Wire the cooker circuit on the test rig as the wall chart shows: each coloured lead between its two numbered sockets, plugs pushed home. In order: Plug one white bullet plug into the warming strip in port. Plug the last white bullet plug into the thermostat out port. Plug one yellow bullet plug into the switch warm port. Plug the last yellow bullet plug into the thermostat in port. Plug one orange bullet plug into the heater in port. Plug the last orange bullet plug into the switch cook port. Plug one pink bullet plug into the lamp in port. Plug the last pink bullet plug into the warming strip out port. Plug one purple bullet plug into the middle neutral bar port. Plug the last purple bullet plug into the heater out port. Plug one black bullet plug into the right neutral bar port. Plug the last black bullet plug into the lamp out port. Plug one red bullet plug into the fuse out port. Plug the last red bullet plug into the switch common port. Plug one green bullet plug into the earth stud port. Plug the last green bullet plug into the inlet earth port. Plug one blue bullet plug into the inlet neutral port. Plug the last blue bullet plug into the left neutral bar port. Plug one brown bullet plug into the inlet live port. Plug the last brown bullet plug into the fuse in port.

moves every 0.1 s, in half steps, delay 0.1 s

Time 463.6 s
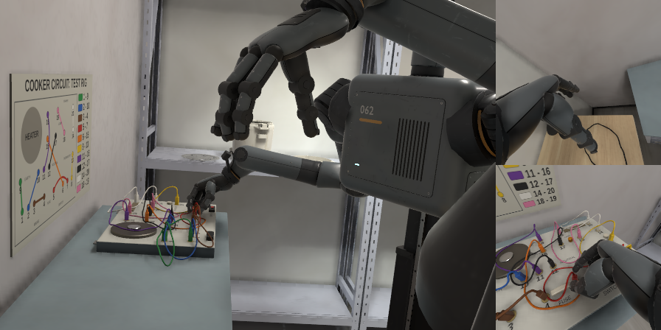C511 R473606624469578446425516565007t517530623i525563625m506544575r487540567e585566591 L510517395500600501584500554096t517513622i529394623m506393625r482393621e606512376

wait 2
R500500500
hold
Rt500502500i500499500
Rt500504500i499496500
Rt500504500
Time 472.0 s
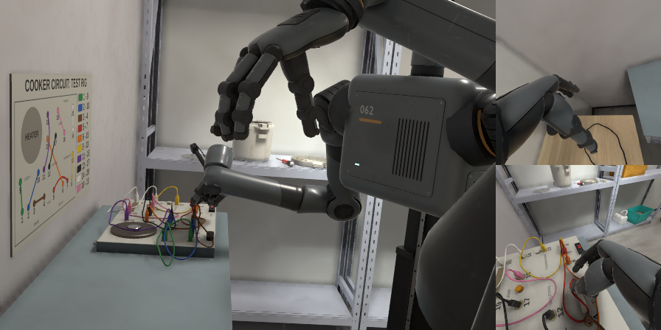C511 R474599622443579524556516582006t516530624i525562624m506544575r487541567e573579578 L510517395500600501584500554096t517513622i529394623m506393625r482393621e606512376

R502476502500466500500
R502482504500452502500e560464524
R503490508500442502500e572452529
R503496510500434500500e572442533
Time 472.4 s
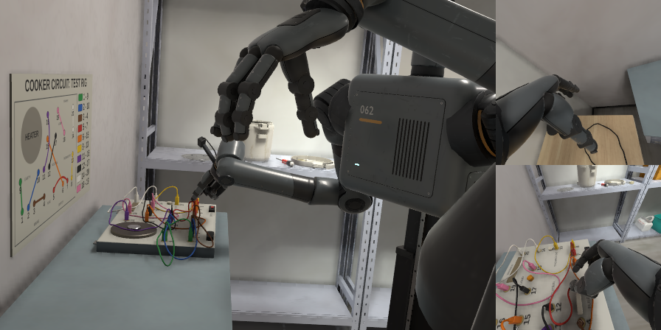C511 R474595623438578507530516594007t517530624i525562624m506544575r487541567e581575582 L510517395500600501584500554096t517513622i529394623m506393625r482393621e606512376

R501500512498428500500e564436535
R497500510498426500500e546448525
R497498510500428502500e525466516
R497500508500430502500e509476517
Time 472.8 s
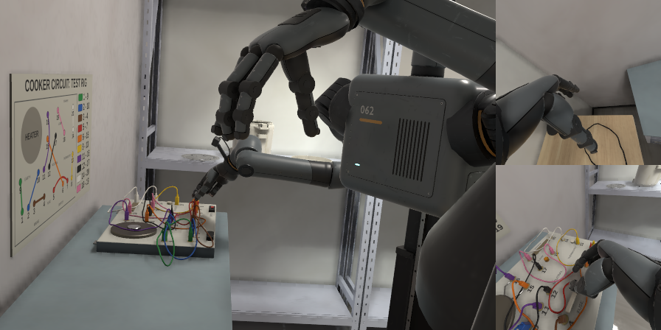C511 R474595623443578474479516596007t517530624i525563624m506544575r487541567e593563589 L510516395499600501584500554096t517513622i529394623m506393625r482393621e606512376

R497502508500434500500e492484522
R495502510500438500500e476496522
R493502508498446500500e467506518
R496500504498456500500e469502518
